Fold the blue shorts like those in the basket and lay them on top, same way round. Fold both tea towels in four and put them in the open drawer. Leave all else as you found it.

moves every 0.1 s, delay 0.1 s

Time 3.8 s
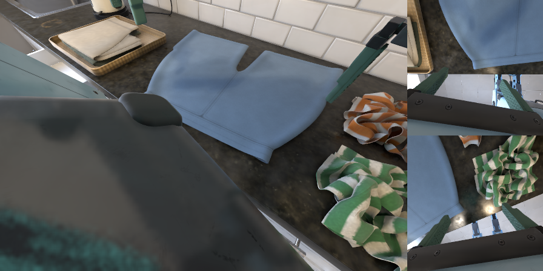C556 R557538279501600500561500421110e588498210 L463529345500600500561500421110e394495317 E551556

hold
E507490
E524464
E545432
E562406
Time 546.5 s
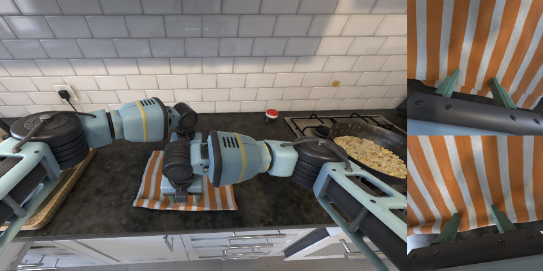C542 R486624307500600504600500501066e563569303 L485625350500600497400500499066e426553306 E500542

R500502499
R500503500
R500504500
hold
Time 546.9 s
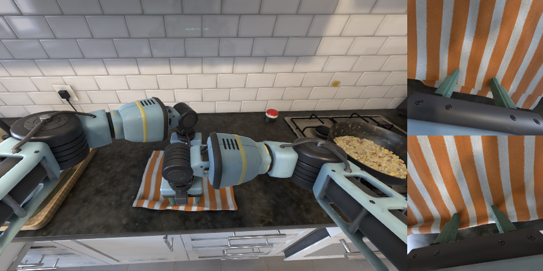C542 R486625307500600504600500501066e563570303 L485625350500600497400500499066e426553306 E500542

hold
hold
R500502500500500500494 L500503500500500500493
hold
hold
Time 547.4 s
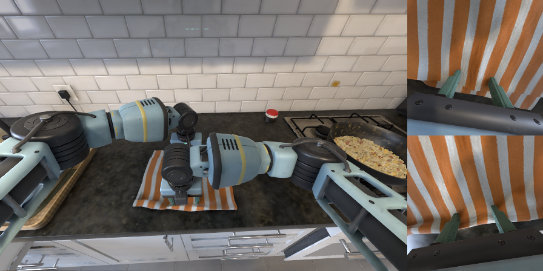C542 R486625307500600504600500501060e563570303 L485625351500600497400500499059e426553306 E500542

hold
R500503500499500500495 L499503500499500500496
hold
R500503500500500500500
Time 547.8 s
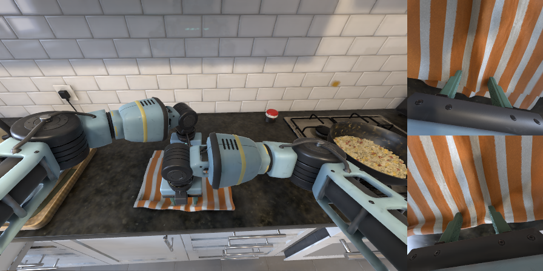C542 R486625307500600503600500501055e563570303 L485625351500600497400500499055e426554306 E500542

hold
R500503500500500500496 L499503499500500500495
hold
hold
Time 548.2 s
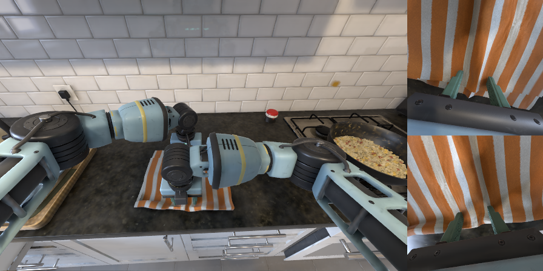C542 R486625307500600503600500501052e563570303 L485625350500600497400500499051e425554306 E500542

hold
R500503500500500500494 L500503500499500500496
hold
hold
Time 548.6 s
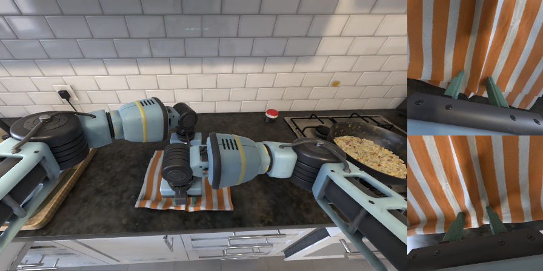C542 R486625307500600503600500501046e563570303 L485625350500600496400500499047e426554306 E500542

hold
R501503500500500500496 L499504500500500500495
hold
hold
hold
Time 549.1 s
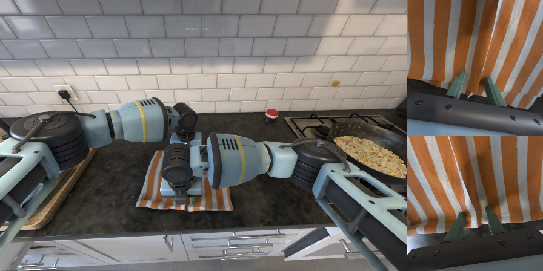C542 R486625307500600504600500501042e563570303 L485625351500600497400500499042e425554306 E500542

R500503501500500500495 L500504499499500500495
hold
hold
hold
R500503500500500500495 L499504499500500500495
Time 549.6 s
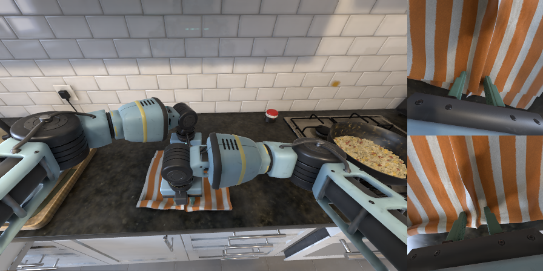C542 R486625307500600504600500501037e563570303 L485625350500600497400500499037e425554306 E500542

hold
hold
hold
R500504500500500500495 L499505500499500500495
hold
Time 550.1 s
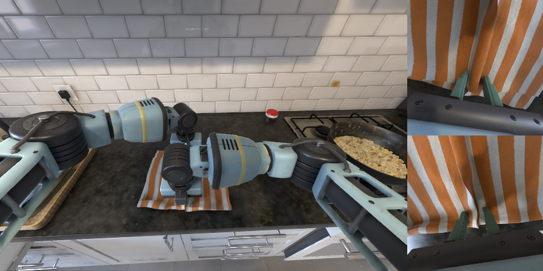C542 R486625307500600504600500501028e563570303 L485625350500600497400500499028e425554306 E500542

hold
hold
R500504500499500500495 L500505500499500500495
hold
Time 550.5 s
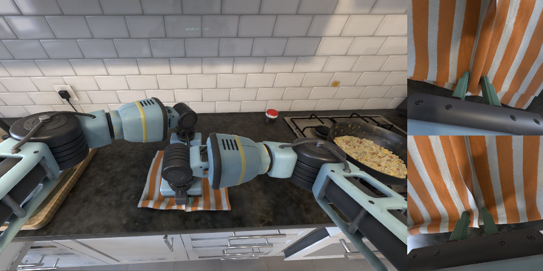C542 R486625307500600503600500501024e563570303 L485625351500600497400500499024e425554306 E500542

hold
hold
R500504501500500500495 L500505499500500500495
hold
hold
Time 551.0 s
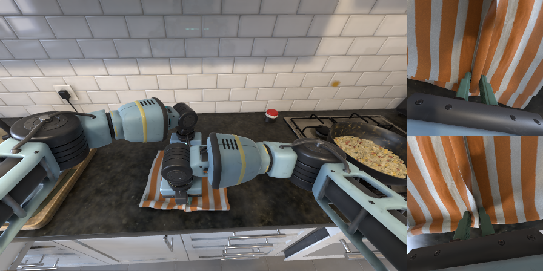C542 R486625307500600503600500501019e563570303 L485625350500600497400500499020e425554306 E500542

hold
R501504500500500500494 L500505500499500500494
hold
L500506499
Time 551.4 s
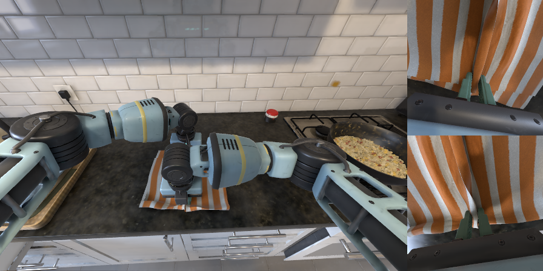C542 R486625307500600503600500501014e563570303 L485625350500600497400500499015e425554306 E500542

hold
R500504500500500500495 L500505499499500500494
hold
hold
hold
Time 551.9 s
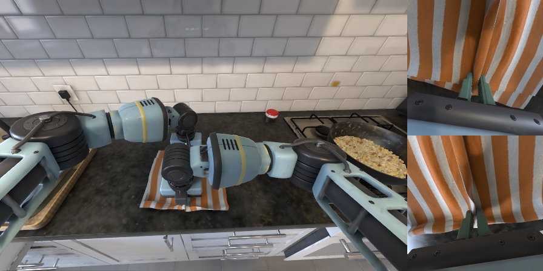C542 R486625307500600503600500501010e563570303 L485625350500600497400500499014e425554306 E500542

R501504500500500500497 L500505500499500500493
hold
hold
hold
R501503500 L500505499500500500494
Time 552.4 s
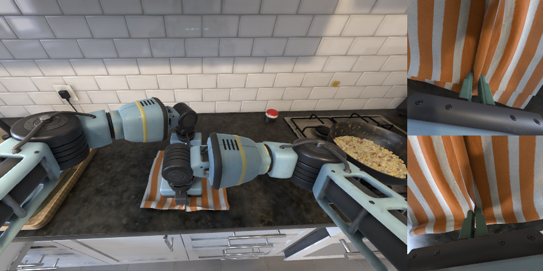C542 R486625307499600504600501501005e563570303 L485625350500600496400500499013e426554306 E500542

L500504499
hold
L500504500
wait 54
R501502501499500499500
L500503500499499500500
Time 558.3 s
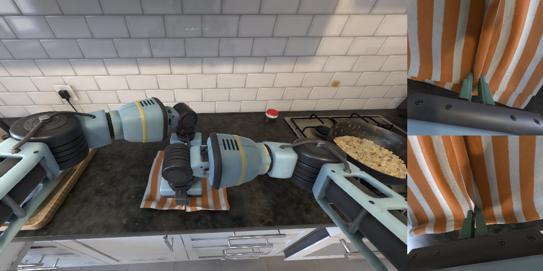C542 R486625307500600503600500501005e563570303 L485625350500600497400500499012e425554306 E500542

R501501500 L500502500
R501499500500499500500 L500500500
R501498500 L500498500
R500496500e499494502 L500497500
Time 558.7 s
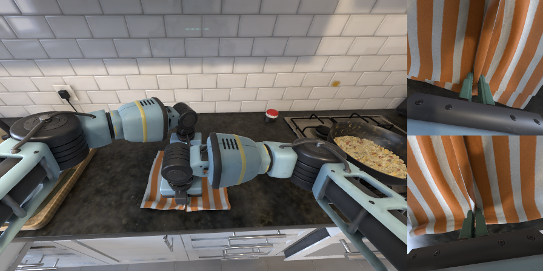C542 R486624307500600503600500502004e563570302 L485625350500600496400500498012e425553306 E500542

R500495500 L500495500500499500500e499494500
R500495500 L500495499e499493500
R500493500500500499500 L500493500
R500492500 L500493500
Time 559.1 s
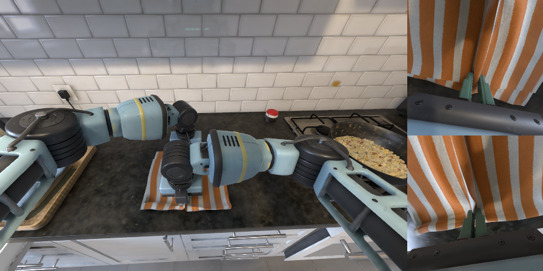C542 R486622306500600503600500502004e563567303 L485622350500600496400500497012e425551306 E500542

R500491500 L500491500
R500490500 L500490500
R500489500 L500489500
R500490500 L500489500
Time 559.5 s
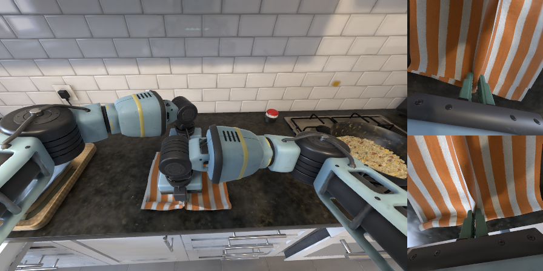C542 R486617306501600503600499502004e563565303 L485618350500600496400500497012e424549306 E500542

R500494500 L500494500
hold
hold
R500500500
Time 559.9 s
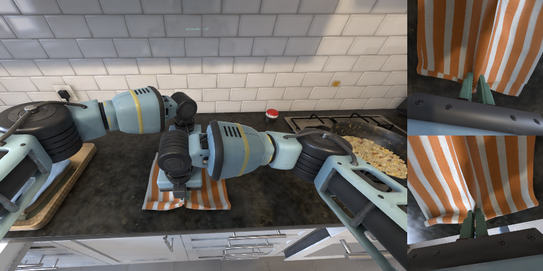C542 R486615306501600503600499502004e562564304 L485615350500600496400500497012e424548306 E500542

R500498500 L500499499
R499492500 L500492499
R499485500 L500484500
R499481500 L500480500
R500481499500500501500 L500480500
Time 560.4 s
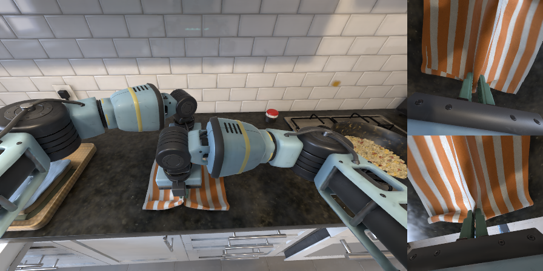C542 R486611307501600503600499502004e562561304 L485611350500600496400500497012e424545306 E500542

R500480499 L500480500
R500481500 L500481500500501500500e500487499
R499481500 L500481500
R499481500 L500481500
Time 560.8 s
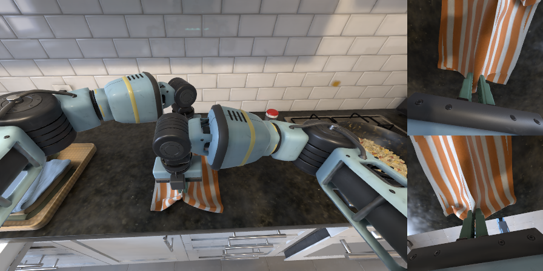C542 R486602306500600503600500502004e562557305 L485602350500600496400500498012e423540306 E500542

R500482500500499500500 L500482500
R500482500e499486501 L500481501
R500482500501500500500e500479501 L500481500
R500481501e501475501 L500481500
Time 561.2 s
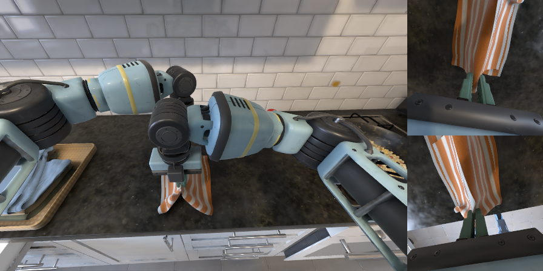C542 R486594306500600504600500503004e562551305 L485594350500600496400500498012e423537305 E500542

R500482500e500480500 L500483500499500500500
R500482500 L500482500
R500482500 L500481500
R500483500 L500483500
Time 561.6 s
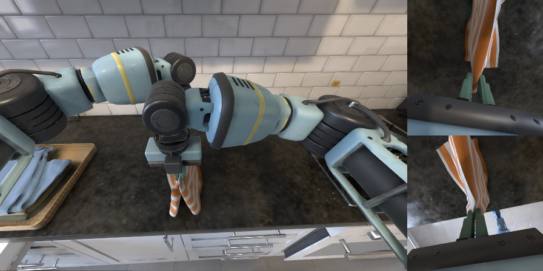C542 R486586307500600504600500502004e562544305 L485586350500600495400500498012e424533305 E500542

R500482500501500500500e500481499 L500483500
R500483500e501475498 L500484500499500500500
R500489500e501483498 L500490500
hold
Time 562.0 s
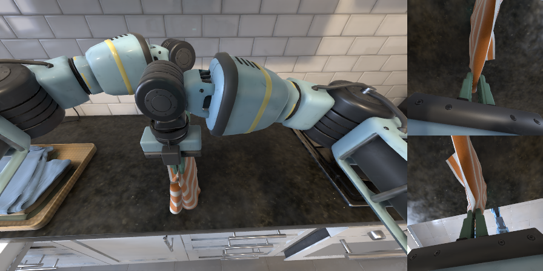C542 R486578306500600505600500502004e562536305 L485579350501600495400501498012e425530304 E500542

L500500501
hold
hold
hold
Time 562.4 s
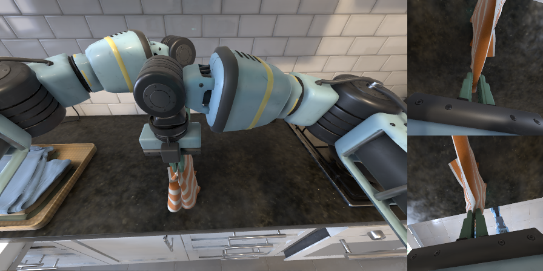C542 R486578306500600505600500502004e562536304 L485579350500600494400500498012e425530304 E500542

hold
hold
hold
hold
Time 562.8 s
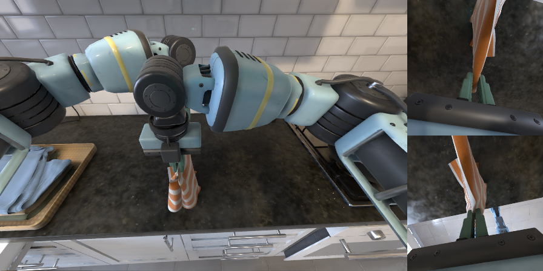C542 R486578306500600505600500502004e562536305 L485578350500600494400500498012e425530304 E500542

hold
hold
hold
hold
